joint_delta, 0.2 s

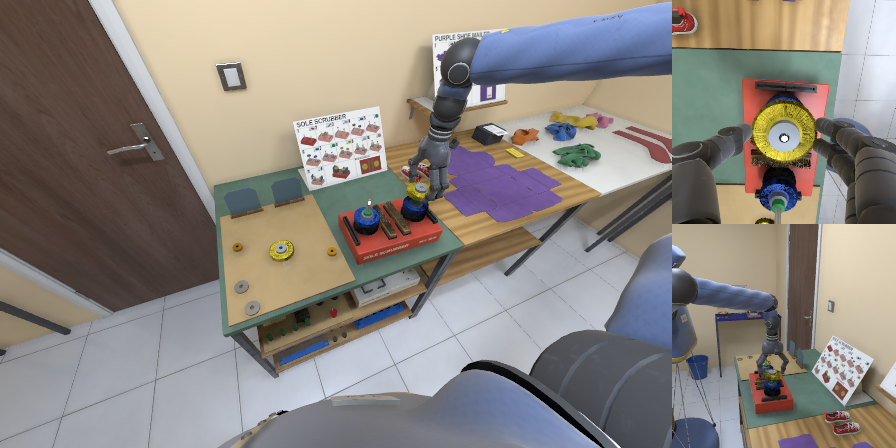R joints 127 57 -131 113 -75 14 -47, 681 -431 962, 0 0 -100, -99 -13 0, 80, tips 0 -53 177, 15 49 178, -15 50 178. Torso joints 636. Head -12 47. Camera 133 -24 1452, 67 -14 -73, -21 -98 0

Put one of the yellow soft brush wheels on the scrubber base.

R496501500501503496501485t500516499i500486499m500487499
